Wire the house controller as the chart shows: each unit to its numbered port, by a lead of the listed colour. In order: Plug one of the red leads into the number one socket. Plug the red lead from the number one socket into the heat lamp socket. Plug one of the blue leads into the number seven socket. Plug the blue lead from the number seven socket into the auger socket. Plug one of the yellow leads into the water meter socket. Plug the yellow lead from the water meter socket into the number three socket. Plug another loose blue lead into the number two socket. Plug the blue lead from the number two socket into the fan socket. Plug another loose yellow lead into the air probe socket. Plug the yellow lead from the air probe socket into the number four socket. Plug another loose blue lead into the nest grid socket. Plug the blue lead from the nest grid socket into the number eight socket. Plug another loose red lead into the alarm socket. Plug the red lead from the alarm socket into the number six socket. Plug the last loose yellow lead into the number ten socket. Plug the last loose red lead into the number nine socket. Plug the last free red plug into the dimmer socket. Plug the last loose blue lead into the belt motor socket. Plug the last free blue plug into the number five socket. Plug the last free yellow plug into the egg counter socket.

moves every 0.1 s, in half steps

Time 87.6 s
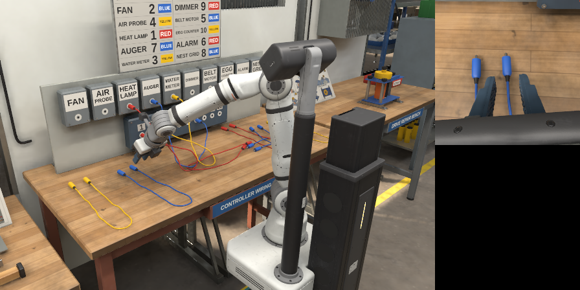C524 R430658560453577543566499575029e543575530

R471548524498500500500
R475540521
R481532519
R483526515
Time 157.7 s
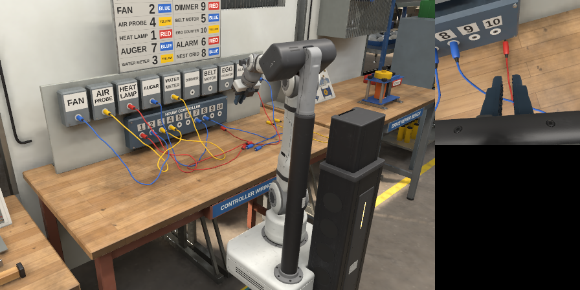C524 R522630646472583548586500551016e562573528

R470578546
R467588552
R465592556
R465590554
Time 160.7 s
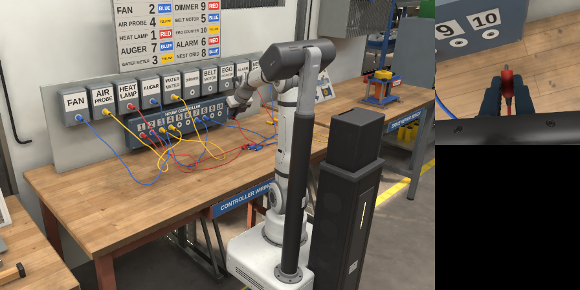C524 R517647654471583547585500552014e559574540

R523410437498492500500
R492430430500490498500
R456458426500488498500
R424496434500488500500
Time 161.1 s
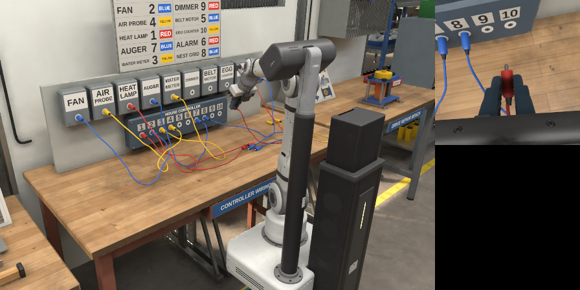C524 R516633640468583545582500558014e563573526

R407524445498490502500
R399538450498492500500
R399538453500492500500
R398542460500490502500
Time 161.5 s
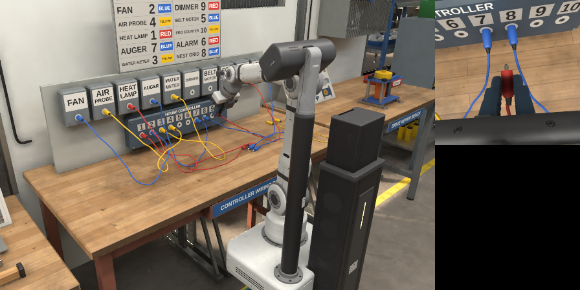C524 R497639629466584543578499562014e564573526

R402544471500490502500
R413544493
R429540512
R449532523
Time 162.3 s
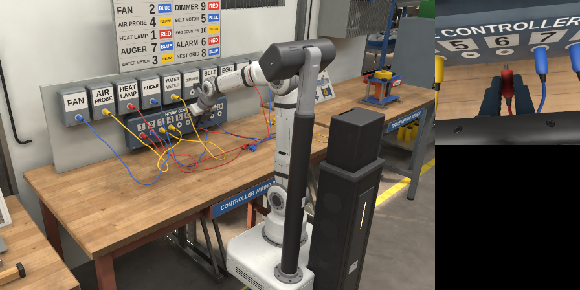C524 R475650630464584541575500566014e554574538

hold
hold
R498500502
R494498504
R492496506
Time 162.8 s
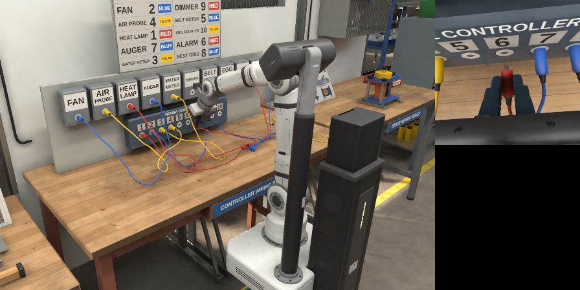C524 R475650630464584541575500566014e554574538

R492494506
R494496508
R492498508
R493500510
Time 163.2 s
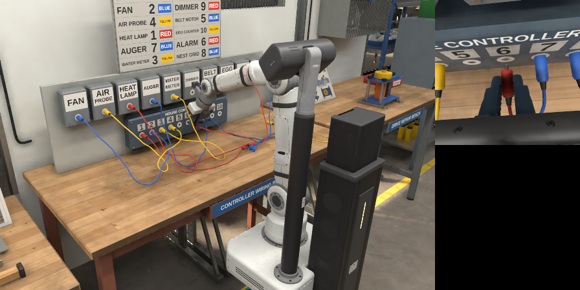C524 R474649632464584541575500566014e553574540

R491500511
R493500510
R492500508
R491500511
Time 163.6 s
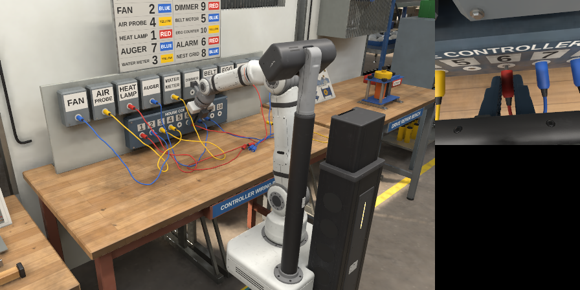C524 R472649633464584541575500566014e551575541

R491500511
R489500513
R489500513
R489500513
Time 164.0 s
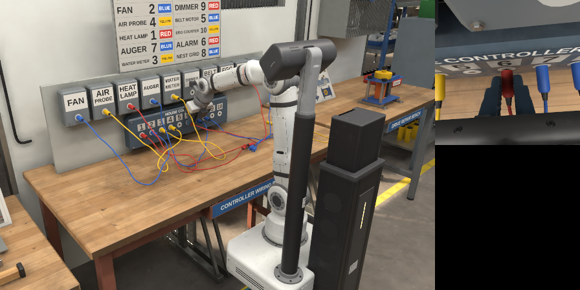C524 R471649635464584541575500566014e550575543

hold
hold
R498500502
R502500498
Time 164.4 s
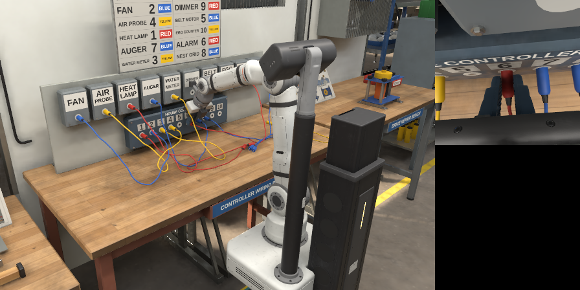C524 R471649635464584541575500566014e550575543

hold
hold
R502500498500500500515
hold
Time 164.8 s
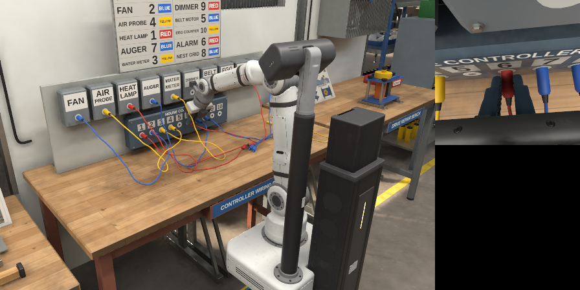C524 R471650635464583542575500566016e550575542

hold
hold
R502496498
R511478487
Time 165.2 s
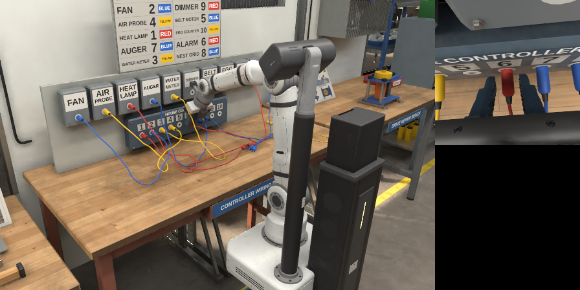C524 R471649634464583542575500566029e551575542

R523458475
R532436464498500500500
R540426460
R554418463
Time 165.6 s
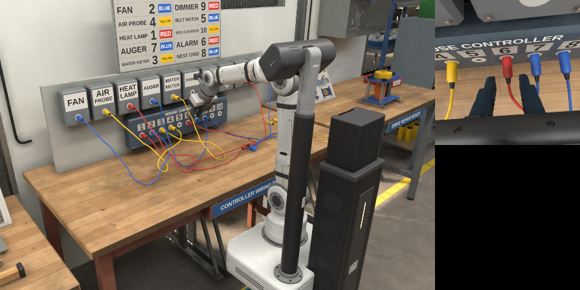C524 R477638628464584541575500566029e557573534

R568422470500500498479
R586440495498500496500
R597464521
R602488542496500496500
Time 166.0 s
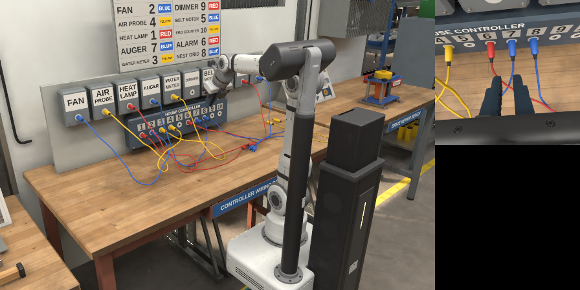C524 R493626626465584540575500566009e564573525

R599502553496498496500
R598510561496498496500
R598514563
R600514563498500496500
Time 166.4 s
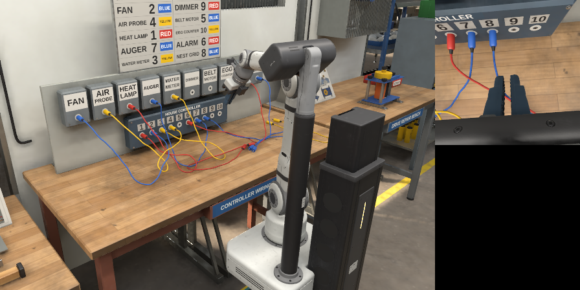C524 R513627637465586537574501567007e562573527

R598512563498500496500
R598512563498500496500
R598512563498500496500
R598512561498500496500
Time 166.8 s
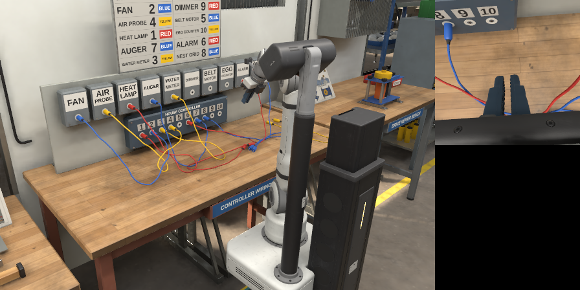C524 R532629650466587536574501568007e561574536

R598512561498500496500
R598512561498498496500
R598512561496498496500
R598512561
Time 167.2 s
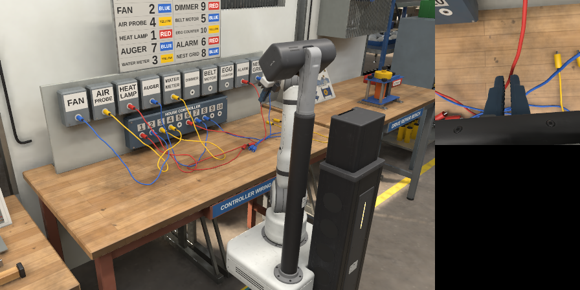C524 R552631662468589533573501569007e563575550

R595512559498500496500
R587512555
R577510548498500496500
R562506539
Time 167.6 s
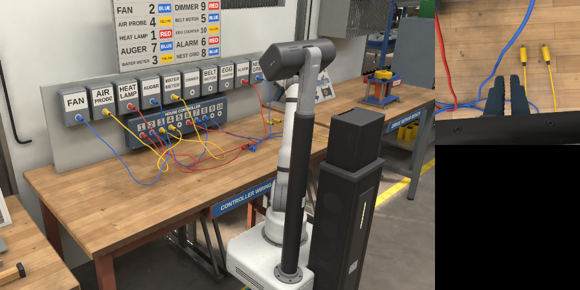C524 R570634673469590531572501569007e569580564

R548504529
R527502517
R510502505
R500500500
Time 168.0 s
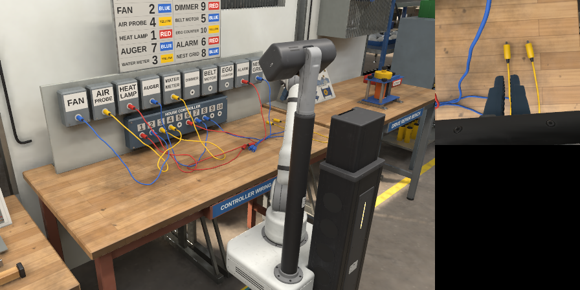C524 R576634677469590531572501569007e572582569

hold
hold
R490524509500500500523
R481550519
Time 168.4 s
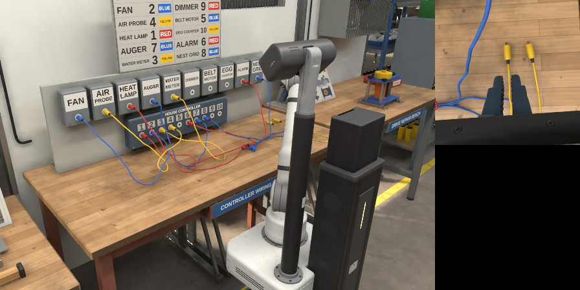C524 R575637678470590531572501569014e572582569

R474576530
R470586532
R468590534
R470586532
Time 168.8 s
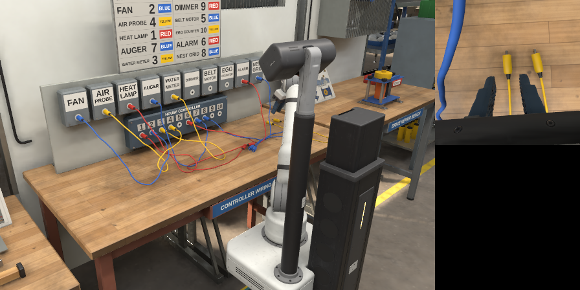C524 R569654685470590531572501569030e571585575

R475572525
R481556521
R487542515
R491532511
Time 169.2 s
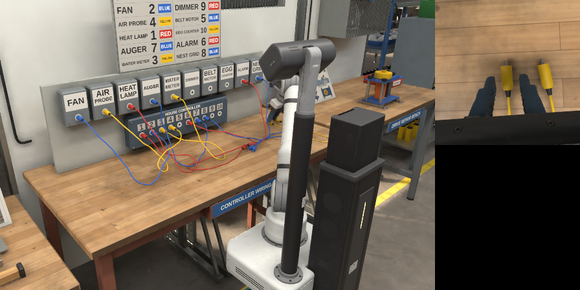C524 R566665688470590531572501569030e570588581

R490524509
R492518506
R496510504
hold
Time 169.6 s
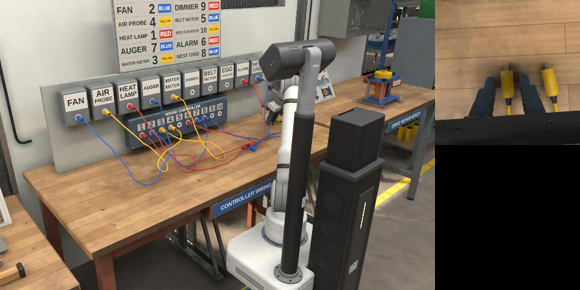C524 R564669689470590531572501569030e570589583

hold
hold
R500500500500500500470
hold
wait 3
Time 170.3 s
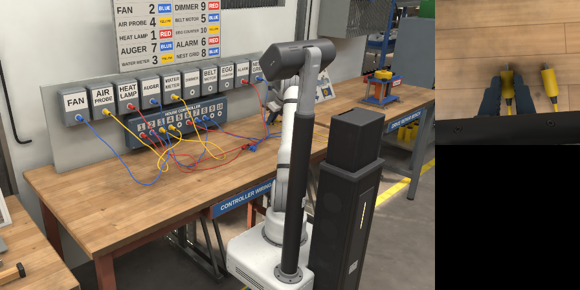C524 R564669690470590531572501569015e570589583

hold
R506488494
R515466483
R527440472
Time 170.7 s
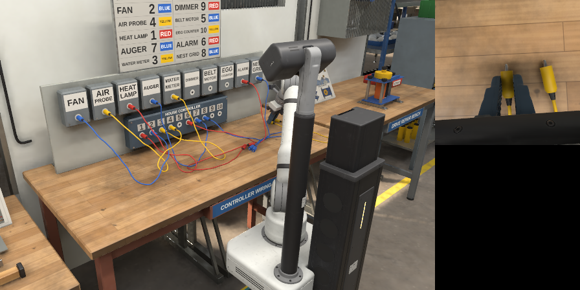C524 R566666688470590531572501569014e570588581

R534420464
R538408462498500498500
R538400460
R524400455498502500500
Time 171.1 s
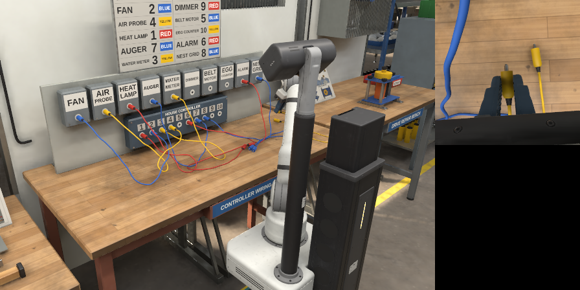C524 R573649681470590531572501569014e571584573

R499404448
R463422440500502500500
R430448438500502500500
R408468437500502500500
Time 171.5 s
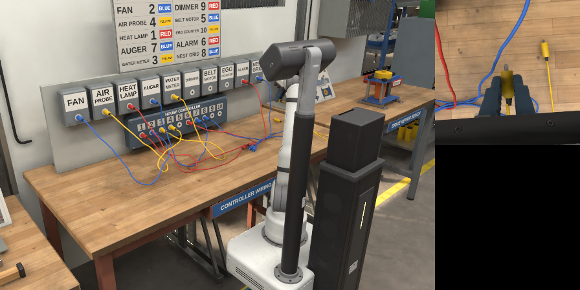C524 R567633670471590531574501568014e567578560

R400478439
R399482442
R399482442500500500500
R399484442
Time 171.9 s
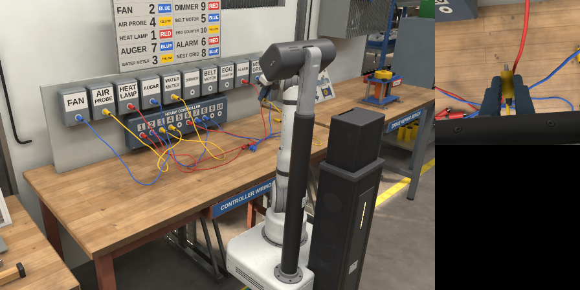C524 R547629657471590532574500567014e562575546

R397486442500502500500
R397502456
R397524478
R408552507498500502500
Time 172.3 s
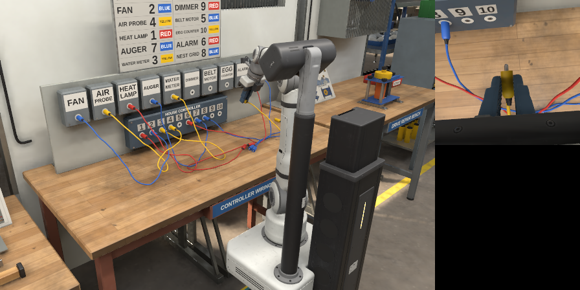C524 R526629649472590532575499566014e560574538

R424570532
R445578547
R457572548
R466560540
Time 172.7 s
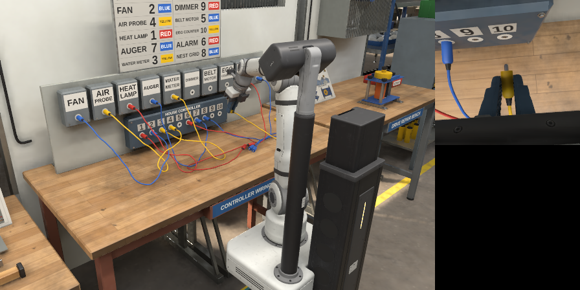C524 R513644656472591531575501566014e556576549

R474544532
R483530521
hold
hold
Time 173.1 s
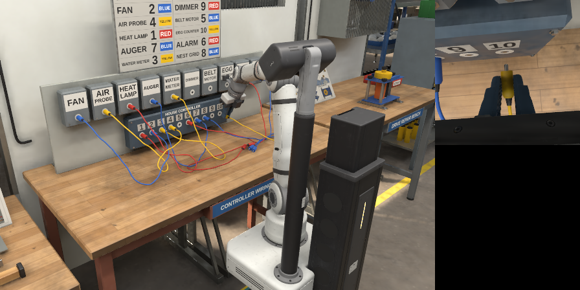C524 R509651660471590532575501566014e553577555

hold
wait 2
R498498502
R496496506
R494496508
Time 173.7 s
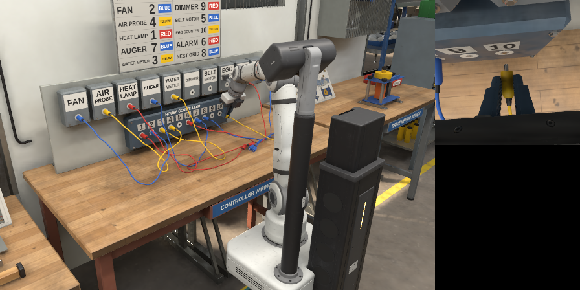C524 R509650661471590532575501566014e553577556

R492496508
R492496506
R492498508
R492500508
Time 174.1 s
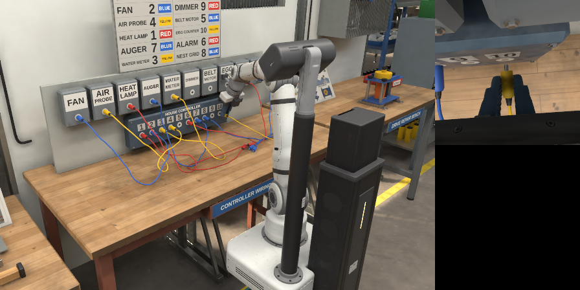C524 R508649663472590532575500566014e553578557

R490500509
R490500509
R493500510
R491500511
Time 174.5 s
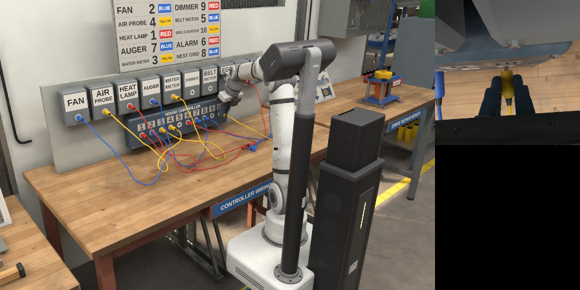C524 R506649664472591531575501566014e552578559

R491500513
R489500513
R489500515
hold
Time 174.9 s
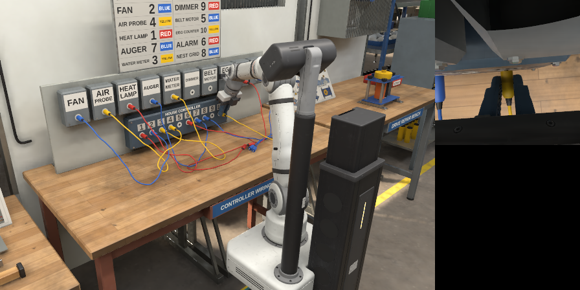C524 R505649665472591531575501566014e551579561

hold
R498500502
R502500498
R504500498
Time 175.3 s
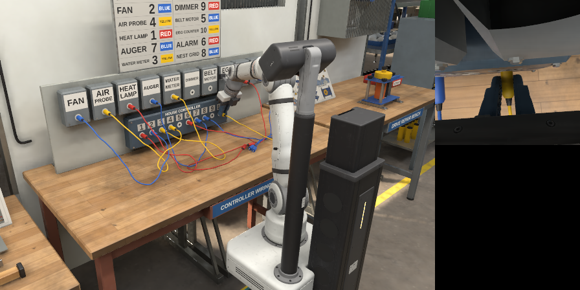C524 R505650665471590532575500566014e551579560

hold
hold
R500500500500500500500
hold
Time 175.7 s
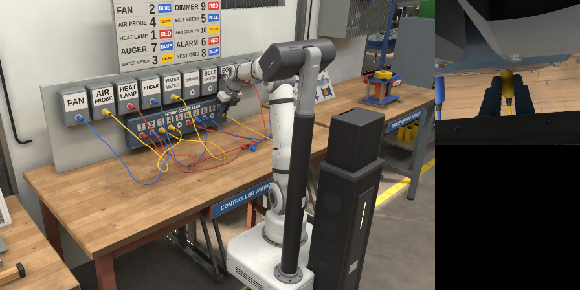C524 R505650665471590532575501566014e551579560

hold
hold
R500500500500500500516
hold
hold
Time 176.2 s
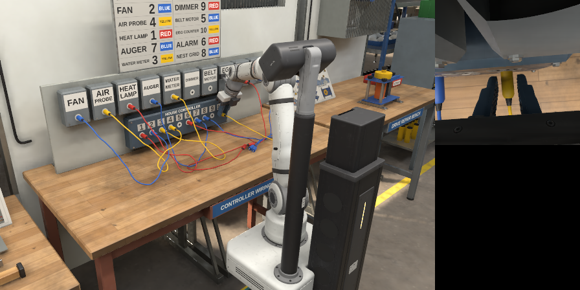C524 R505650665471590532575501566028e551579560

hold
R506492494
R517476477500500498500
R528462458500502498493
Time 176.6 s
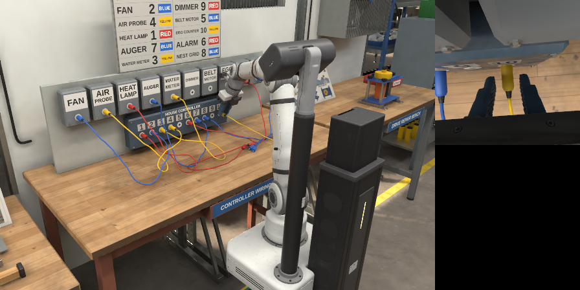C524 R507647662472590532575500566030e552578558

R531464440500506498500
R529478436500514500500
R519490449500524500500
R512496465500534500500
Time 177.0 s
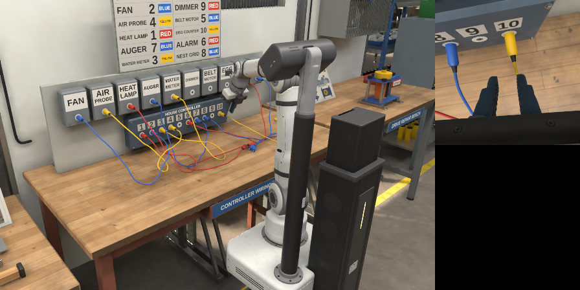C524 R512643651476590536583500556023e556575545

R506500472502538500500
R508502467502540500500
R510502463502540500500
R512506461502540500500
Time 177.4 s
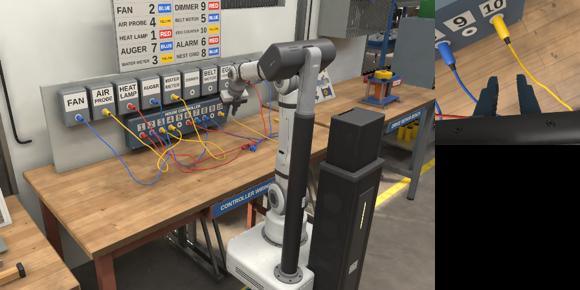C524 R514643645487590542595499531023e558574537

R512506455502538500500
R511506451502538500500
R511506451502540500500
R513508451502540500500
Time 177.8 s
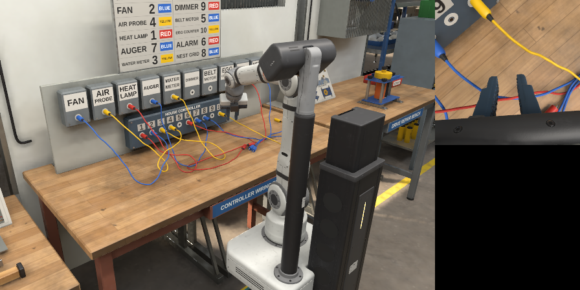C524 R517645635500589546600498505023e561573530

R513510451502540500500
R511508451502540500500
R511508449502540500500
R511508451502540500500
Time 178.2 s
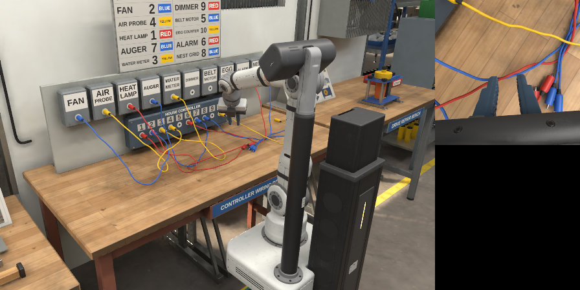C524 R519646625513588546597498477023e564573525

R513508451502538500500
R511508451500538500500
R511508449502540500500
R511508451502538500500
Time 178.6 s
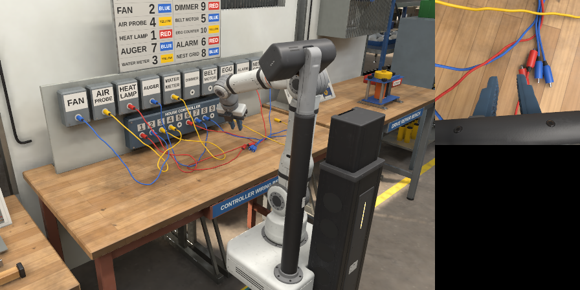C524 R522648615525587543587498452023e567573523

R512508455502536500500
R510506463500530500500
R506504470500524500500
R505504478500518500500
